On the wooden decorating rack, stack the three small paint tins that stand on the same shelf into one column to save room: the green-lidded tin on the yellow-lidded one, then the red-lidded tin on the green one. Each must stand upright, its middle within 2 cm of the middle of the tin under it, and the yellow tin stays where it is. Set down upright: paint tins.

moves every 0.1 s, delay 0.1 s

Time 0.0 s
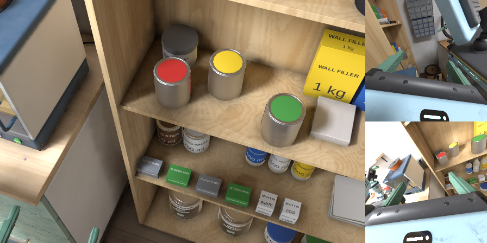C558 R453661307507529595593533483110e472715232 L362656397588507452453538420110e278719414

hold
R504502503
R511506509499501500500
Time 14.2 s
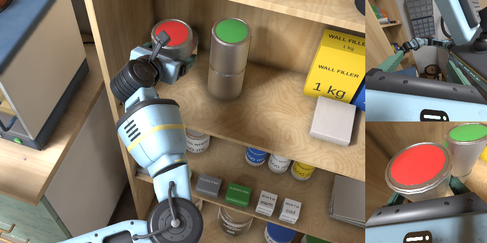C558 R498703431539547579589501455095e497692316 L362656397588507452453538420110e278719414

R510450502e495480507
R523460504501501500500
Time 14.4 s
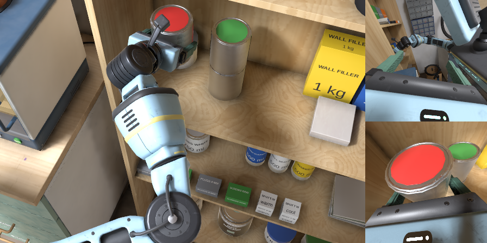C558 R498691431540547579589500454095e496688318 L362656397588507452453538420110e278719414

R536473506501503499500
R546485507500503499500
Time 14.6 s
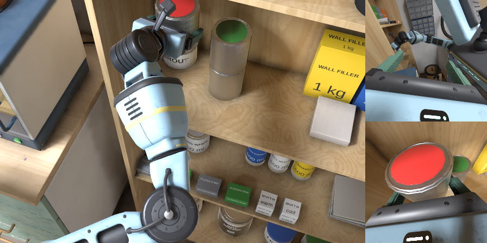C558 R503683432540547578589501454095e495684320 L362656397588507452453538420110e278719414

R548493508500502499500
R547497508501502499500
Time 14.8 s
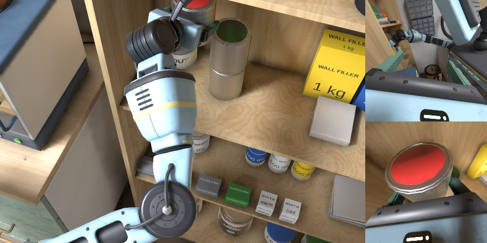C558 R512680434542547577588500452095e494683322 L362656397588507452453538420110e278719414

R541498507501502499500
R532500505
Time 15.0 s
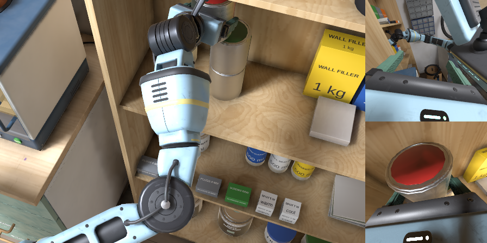C558 R523680436543547577587500451095e493683324 L362656397588507452453538420110e278719414

R518505503
R508507501501501499500
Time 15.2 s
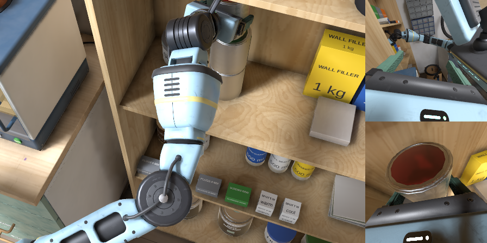C558 R531680438544547577587500450095e492683327 L362656397588507452453538420110e278719414

hold
hold
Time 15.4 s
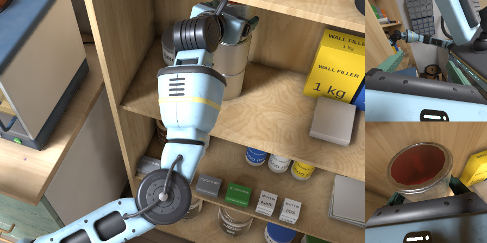C558 R533682438544547576586500450095e492684327 L362656397588507452453538420110e278719414

R499498499500500500500
R499498499
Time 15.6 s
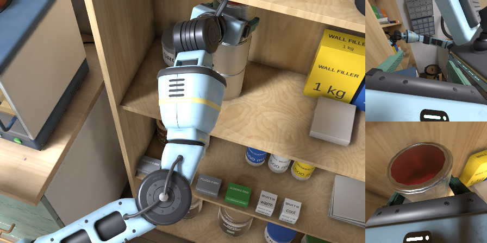C558 R533682438545547576586500450095e492685327 L362656397588507452453538420110e278719414

hold
hold
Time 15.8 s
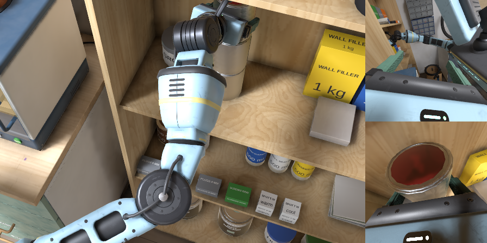C558 R533682438545547576586500450095e492685327 L362656397588507452453538420110e278719414

hold
R498496499
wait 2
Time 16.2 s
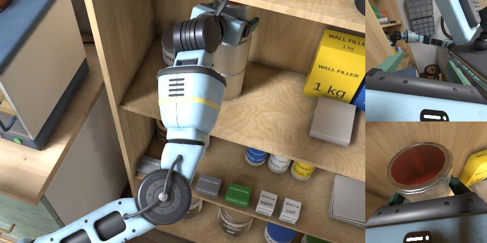C558 R533682438545547576586500450095e492684327 L362656397588507452453538420110e278719414

hold
R499498500
R499500499
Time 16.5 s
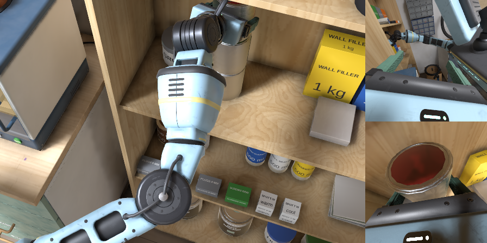C558 R533682438545547576586500450095e492684327 L362656397588507452453538420110e278719414

R499502499
R499503499
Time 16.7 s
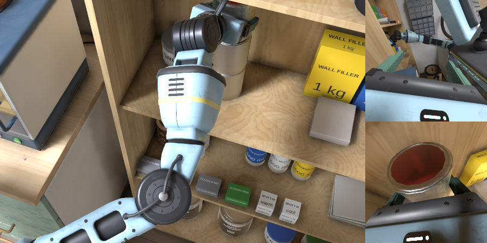C558 R533682438544547576586500450095e492685327 L362656397588507452453538420110e278719414

R499504499
R499504499
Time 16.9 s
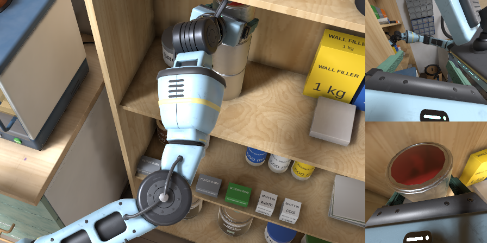C558 R533683438545547576586500449095e492685327 L362656397588507452453538420110e278719414

R499503499
R499505499
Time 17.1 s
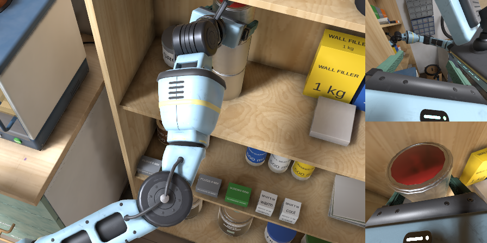C558 R533684438545547576586500449095e493686326 L362656397588507452453538420110e278719414

R499498499
hold
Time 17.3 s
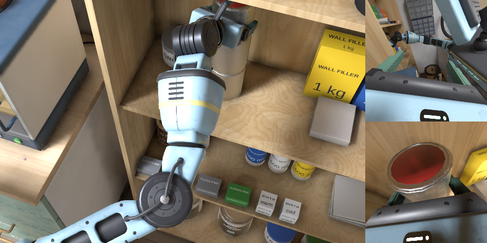C558 R532684438545546577586501449095e493686326 L362656397588507452453538420110e278719414

hold
R500498499
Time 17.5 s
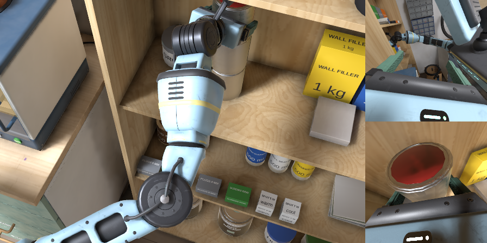C558 R532684438545547576586500449095e493686326 L362656397588507452453538420110e278719414

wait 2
R500499500500500500515
hold
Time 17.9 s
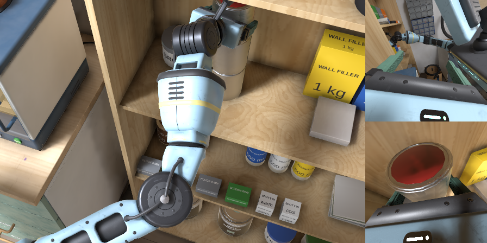C558 R532684438544547576586500450095e493686326 L362656397588507452453538420110e278719414

hold
hold
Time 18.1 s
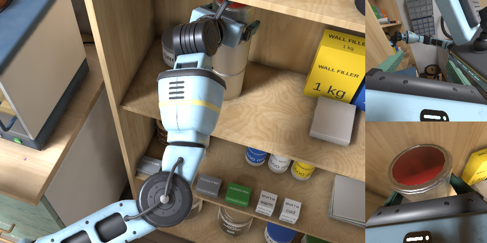C558 R532684438544546577586501450110e493686326 L362656397588507452453538420110e278719414

R498502497
R492502489
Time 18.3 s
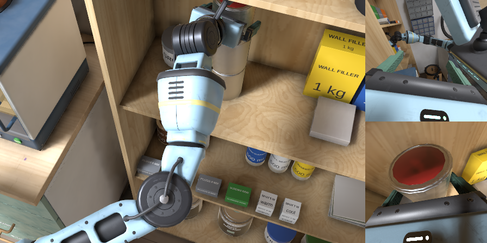C558 R532684438544547577586500450110e493686326 L362656397588507452453538420110e278719414

R486501479
R481500470
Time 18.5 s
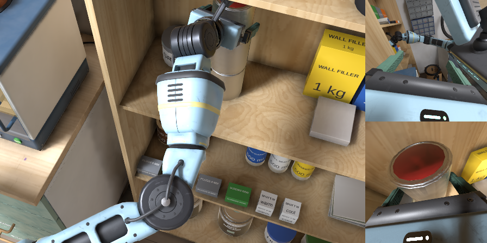C558 R531684436544547576586500450110e494686324 L362656397588507452453538420110e278719414

R477500462
R475500457
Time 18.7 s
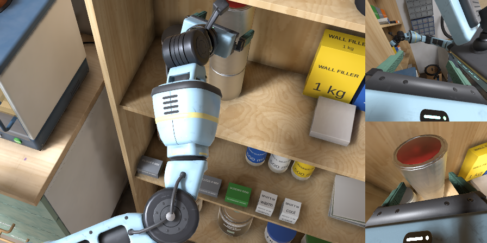C558 R527684430545547576586500449110e496687317 L362656397588507452453538420110e278719414

R474500456
R476500459
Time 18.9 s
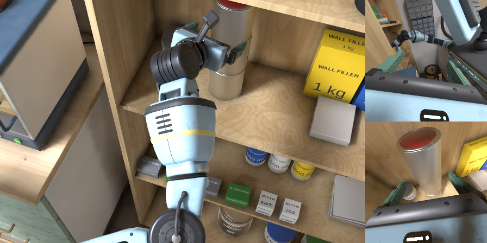C558 R522684420545546576586500449110e499689308 L362656397588507452453538420110e278719414

R479500466e502502469
R485500475500499501500e500499477
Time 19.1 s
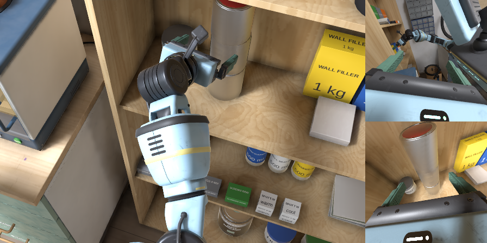C558 R516684411545546576586500449110e500690300 L362656397588507452453538420110e278719414

R491501485
R496501493
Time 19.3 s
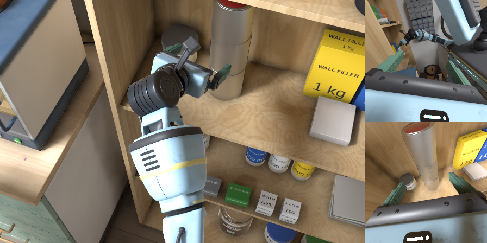C558 R513684405545546577586500450110e500690295 L362656397588507452453538420110e278719414

hold
hold
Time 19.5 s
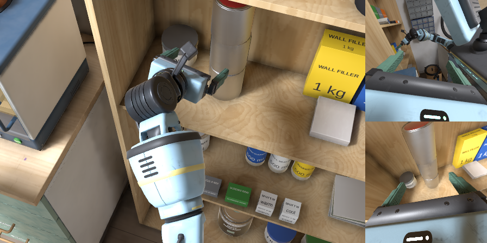C558 R512684404544546577587501450110e500690293 L362656397588507452453538420110e278719414

hold
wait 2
R501501501
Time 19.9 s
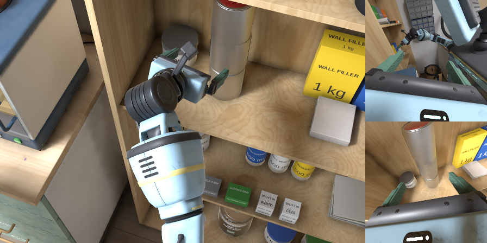C558 R512684404544547577587501450110e500690293 L362656397588507452453538420110e278719414

hold
hold
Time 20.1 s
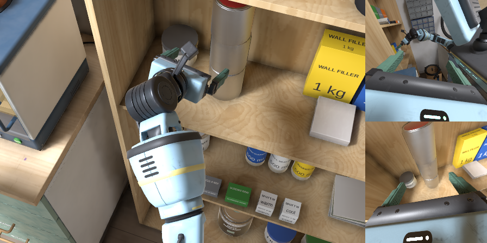C558 R512684404544547577587501450110e500690293 L362656397588507452453538420110e278719414

hold
hold
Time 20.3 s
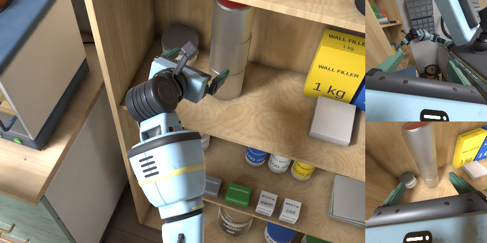C558 R512685404544547577587501450110e500690293 L362656397588507452453538420110e278719414

hold
hold
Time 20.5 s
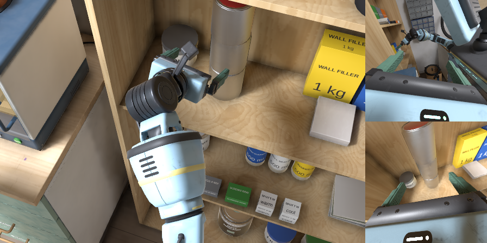C558 R512684404544547577587501450110e500690293 L362656397588507452453538420110e278719414

hold
hold
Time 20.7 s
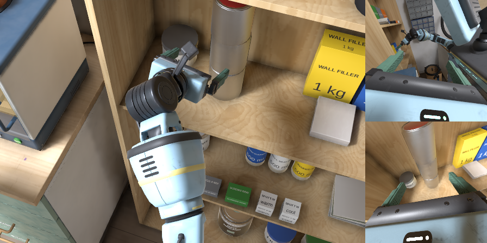C558 R512684404544547577587501450110e500690293 L362656397588507452453538420110e278719414

hold
hold
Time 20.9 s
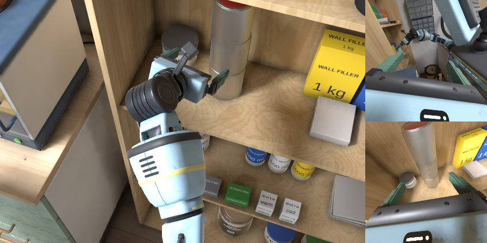C558 R512684404544547577587501450110e500690293 L362656397588507452453538420110e278719414

done
